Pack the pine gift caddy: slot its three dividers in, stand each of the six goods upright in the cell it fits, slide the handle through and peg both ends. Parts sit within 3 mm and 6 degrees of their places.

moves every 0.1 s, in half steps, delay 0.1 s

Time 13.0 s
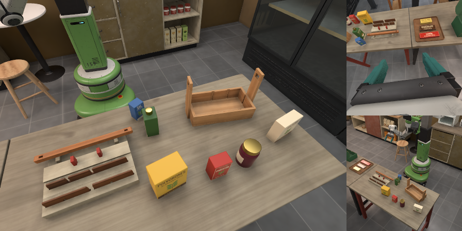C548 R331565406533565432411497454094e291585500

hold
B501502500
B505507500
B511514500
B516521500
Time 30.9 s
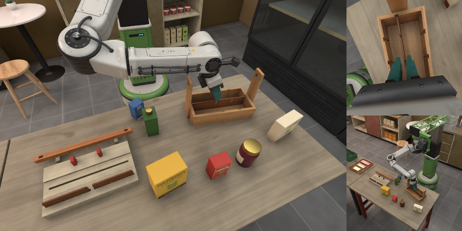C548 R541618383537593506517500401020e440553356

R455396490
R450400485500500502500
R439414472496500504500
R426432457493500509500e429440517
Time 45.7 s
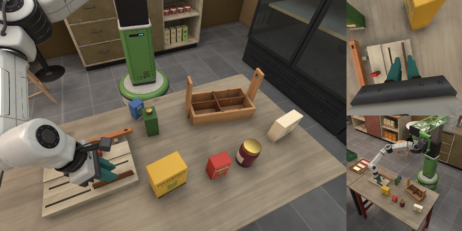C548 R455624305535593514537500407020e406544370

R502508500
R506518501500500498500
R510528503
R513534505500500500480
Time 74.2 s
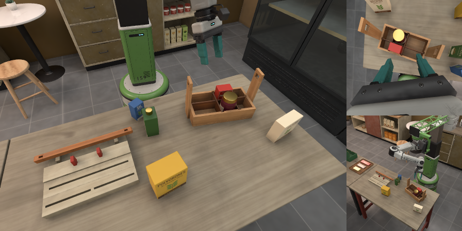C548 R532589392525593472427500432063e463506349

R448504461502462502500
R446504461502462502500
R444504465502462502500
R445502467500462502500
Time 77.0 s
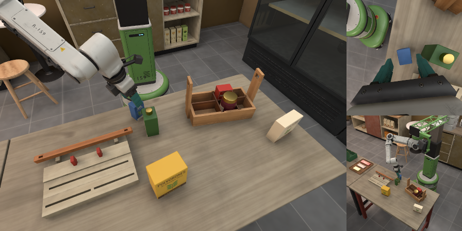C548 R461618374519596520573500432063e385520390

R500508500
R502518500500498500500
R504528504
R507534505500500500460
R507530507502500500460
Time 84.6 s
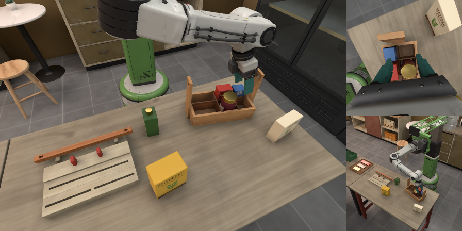C548 R566608376528596499524492403063e475529348

R552486413494482503500
R567488427498482504500
R579490440502482504500
R588494453507480507500
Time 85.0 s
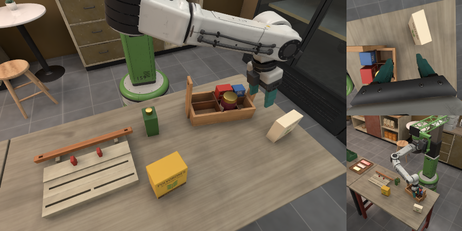C548 R578605358525597499537490407063e485530350

R589502463511478509500
R580522476511480507500
R565542486507486505500
R540544494
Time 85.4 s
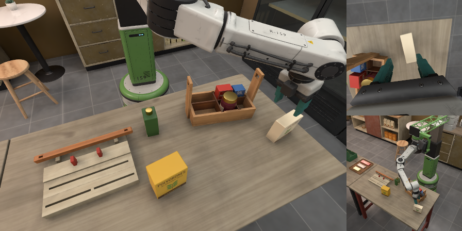C548 R595608351519598510550499413063e506537359

R520534500498498500500
R506520499498498500500
hold
hold
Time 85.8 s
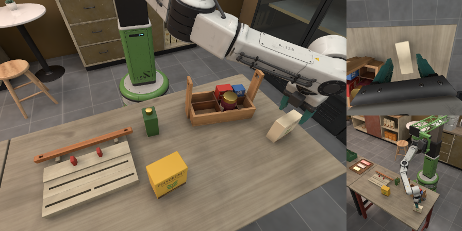C548 R599614350517598511552500415063e510540362

hold
R500508502
R500518504500502498500
R502528504
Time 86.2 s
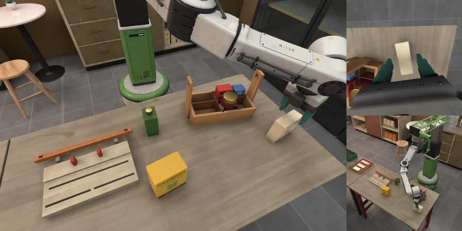C548 R599615351518598511552500415063e510541362

R504534504500500500460
R507530505500500500460
R504522504500500500460
R502512500
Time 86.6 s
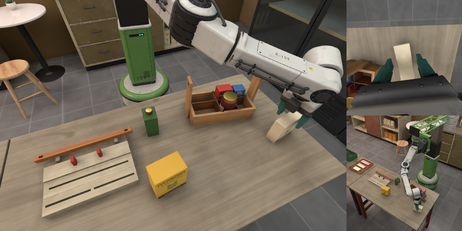C548 R600622351518598511552500414063e512544364

hold
R500498502500500500460
R498498500500500500460
R498498500500500500460
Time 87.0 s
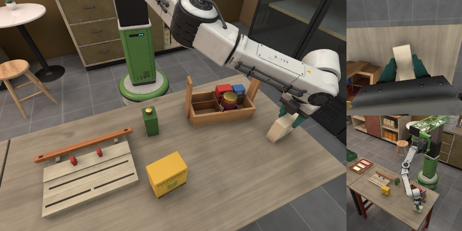C548 R601623351518598511552500414039e512545364

hold
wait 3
R500484500
R500466500
R494440501500502500500
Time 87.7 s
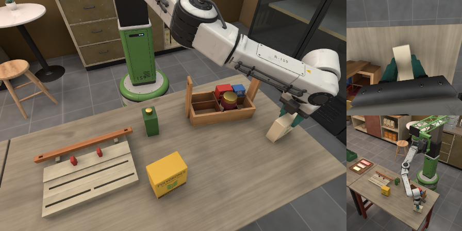C548 R600621351518598511552500414038e512543364

R484420502500504500500
R466408503500508500500
R448412507500512500500
R427428509500512500500
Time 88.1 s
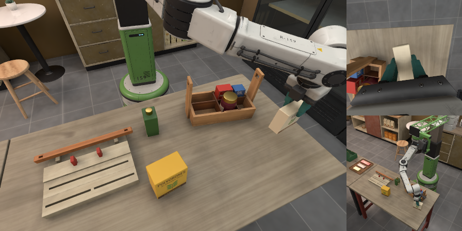C548 R596605352519598509548499412038e502532356

R411446511502512500500
R401464512502512500500
R397474518502514502500
R398480526500514502500
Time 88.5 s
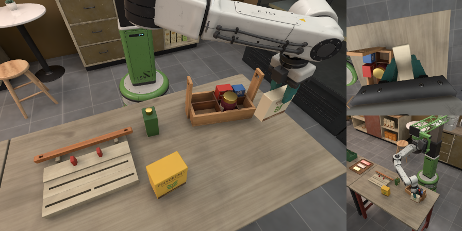C548 R577594354520598508539499408038e481525349

R401482534500512502500
R404482545502512500500
R409482555502514500500
R416482564500514502500e430482501
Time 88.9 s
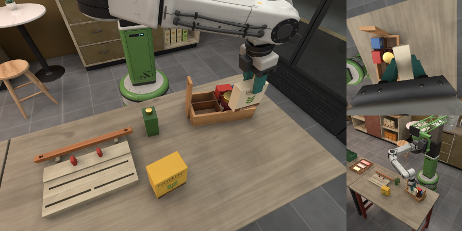C548 R556591363521598506530499405038e461520347

R423484572500512502500e442482504
R427490577502512500500
R429498577502512500500
R438514568500510502500
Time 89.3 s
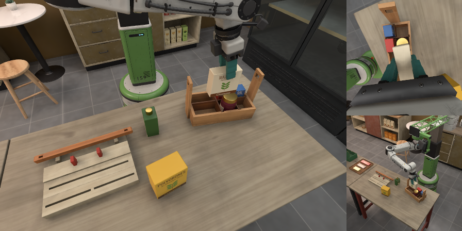C548 R540588378521598504521500402038e450516348

R451532557500506502500
R469538537
R485532515502502500500
R496518504
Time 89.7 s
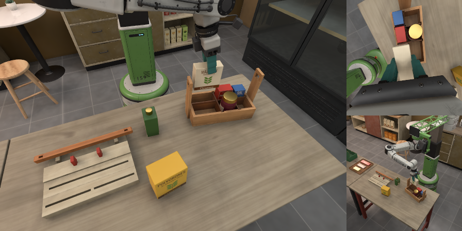C548 R531595388520598503517500402038e448519349

hold
hold
R500498500
R500500500
R500510500
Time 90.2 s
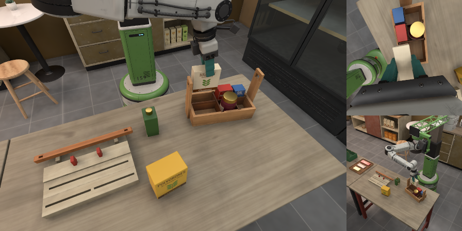C548 R531597388521598504517500401038e448520349

R498522500
R500538500
R500548500
R500548500
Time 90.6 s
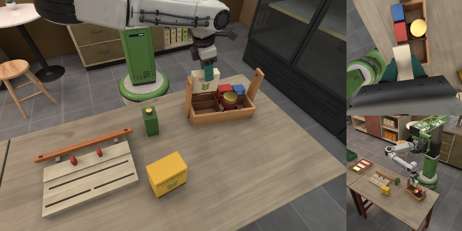C548 R531604388521598504517500401038e449525348

R498542500
R500542500
R500544500
R500540500
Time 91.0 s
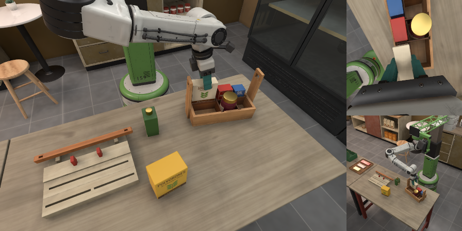C548 R531614388521598504517500401038e449532349

R500534500
R500526500
R500518502
hold
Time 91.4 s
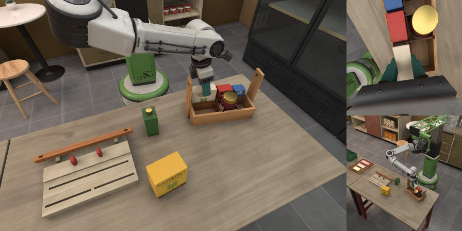C548 R531620388521598504517500401038e450536349

R498500500
hold
hold
R500500500500500500511
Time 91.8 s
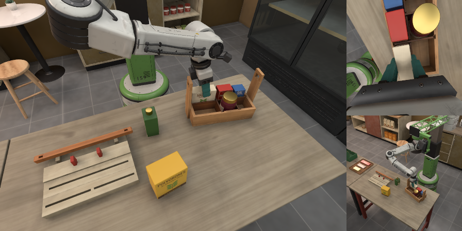C548 R531621388521598504517500401038e450536349

hold
hold
hold
hold
hold
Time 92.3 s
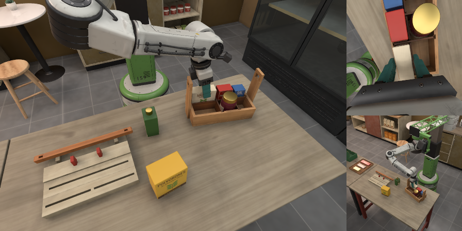C548 R531621388521598504517500401049e450536349

R496484500
R494466499500500500534
R491446489
R490436477
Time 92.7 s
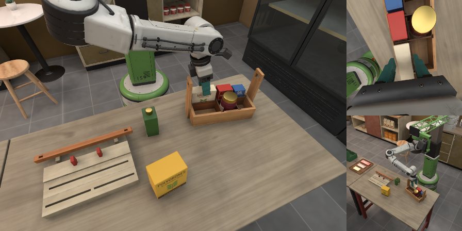C548 R530614387521598504517500401052e448531349

R497444446
R506460417
R510478397498498502500
R507490391494496503500
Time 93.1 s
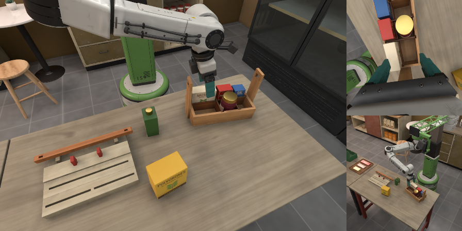C548 R530605371520598503517500402083e442524350

R495496386486492503500
R481494385478490504500
R465492391478488506500
R454490396483486508500
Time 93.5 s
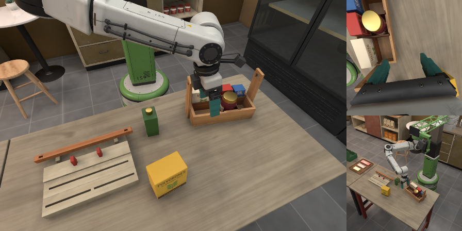C548 R527604348517598493524489404083e439519351

R442488401489486509500
R435488408493486511500
R431488412499484512500
R429490414507484513500
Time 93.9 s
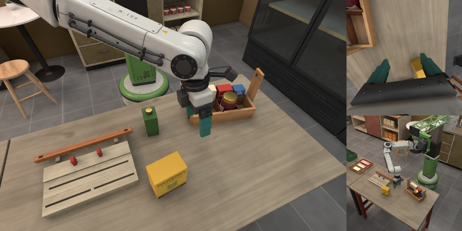C548 R513602328510599490536487408083e432516353

R431494414513484515500
R432504416513484515500
R439520426509488511500
R447534435505492508500
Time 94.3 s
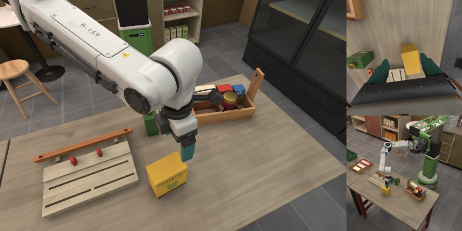C548 R499603310501600499546499411083e431520353

R468538459
R486534481
R495520494
hold
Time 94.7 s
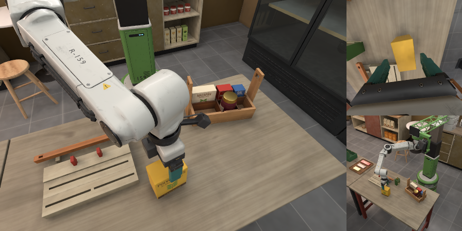C548 R494610304500600500548500412083e433525352

R500500500
hold
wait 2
R500512500
R500524500500498500460
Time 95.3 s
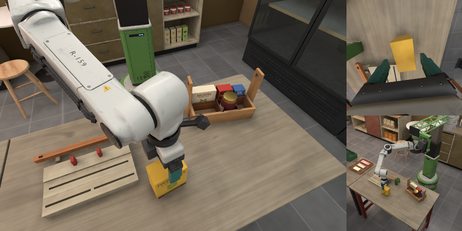C548 R494610304500600500548500412083e433525352

R502532500500498500460
R500530502500500500460
R500518500
R500506500
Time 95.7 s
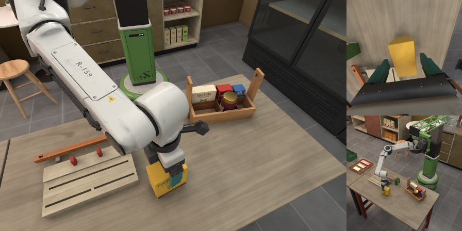C548 R494616304500600500548500412080e434529352

R500500500500500500460
R500500502500500500460
R500500502500500500460
R500500500500500500490
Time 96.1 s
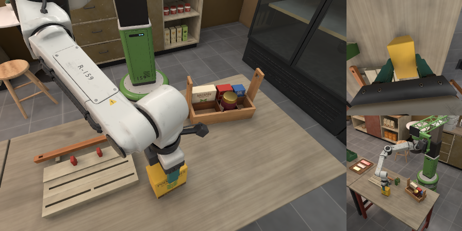C548 R494617304500600500548500412058e434529352

R500500500500500500490
R500500500500500500490
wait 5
R500484502
R503468506
R516444519500502498500
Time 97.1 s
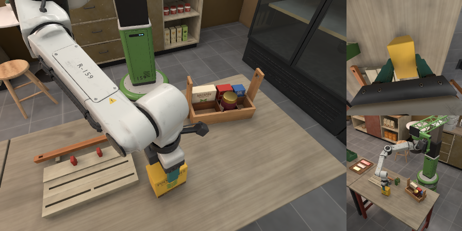C548 R495614305500600500548500412058e433527352

R532432537500504500500
R550432555500508500500
R561440568500512500500
R563450574500514500500
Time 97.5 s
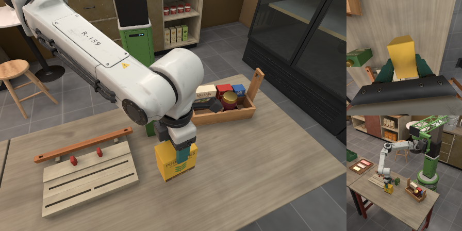C548 R504601315500600500543500410058e434518352

R566454576500512500500
R568458578500512500500
R566458580500512500500
R566460580500512500500
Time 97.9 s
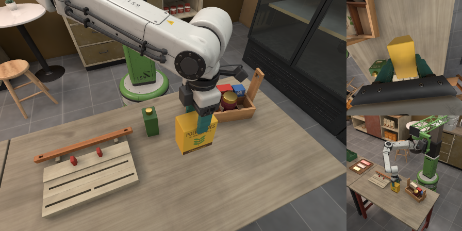C548 R518592332500600499534499406058e441510351

R564460580502514500500
R560462583502514500500
R551464590500512500500
R534472597500512500500
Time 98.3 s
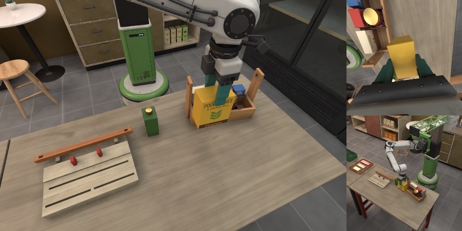C548 R531585349500600500525500403058e451504350

R516484603500512500500
R500500599500510500500
R490516587500508500500
R489526557
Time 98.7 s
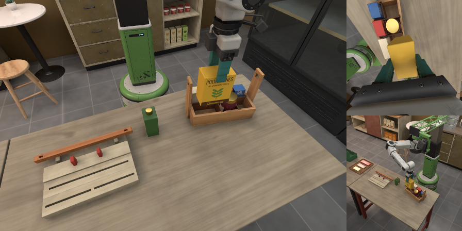C548 R532585370500600499518499402058e456501350

R495526527
R499516508
hold
hold
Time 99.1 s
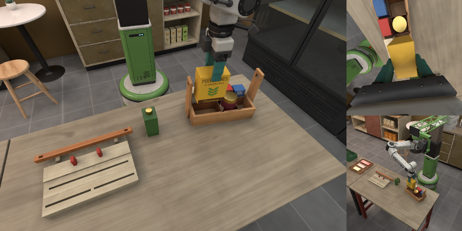C548 R531589373500600500517500401058e457503349

hold
R498510500502502500500
R498524500
R498542500502502502500
R500552500
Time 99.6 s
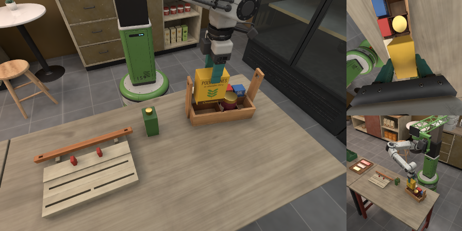C548 R531592373500600501516501401058e458506349

R500552500
R500546500
R498544500
R500544500
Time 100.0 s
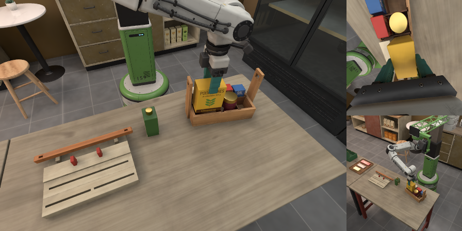C548 R531604373499600501516501401058e460513348

R500542502
R500538502
R500530500
R500518500
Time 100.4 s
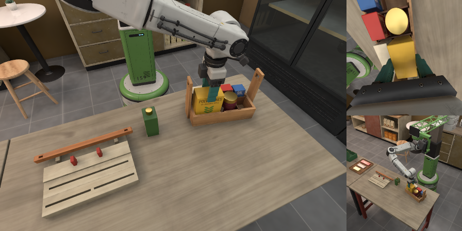C548 R531613373499600501516501401058e462519347

R498508500
hold
hold
R500500500
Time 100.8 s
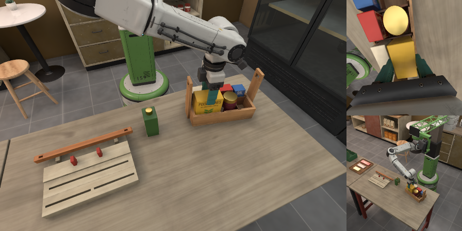C548 R531615373500600501516501401058e462520347

R500502500500500500512
hold
hold
hold
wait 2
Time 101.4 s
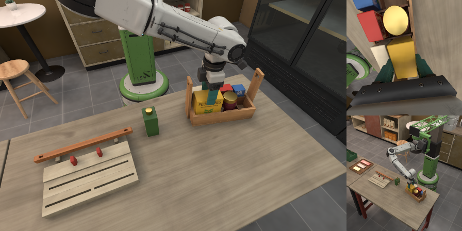C548 R531615373500600501516501401066e462520347

hold
hold
R500484500
R500466500500500500514
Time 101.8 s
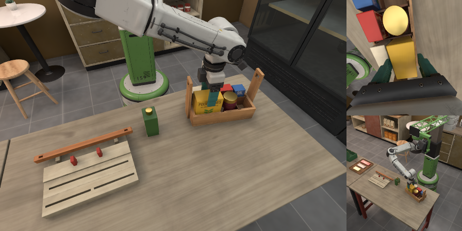C548 R531614373500600501516501401070e461519347

R500438500
R498418500
R488410497
R473418491500500498500
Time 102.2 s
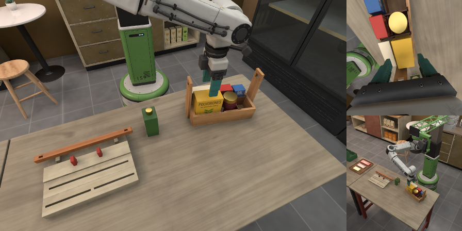C548 R530598373500600501516501401071e457509348

R446442481497498490500
R419468472492496483500
R404488465488496481500
R400500466486496481500
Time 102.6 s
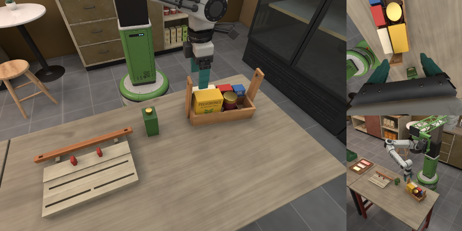C548 R515590367510599495518494402084e434502354

R400510467492496485500
R399516470499496488500
R401520471507494489500
R401524473515492487500
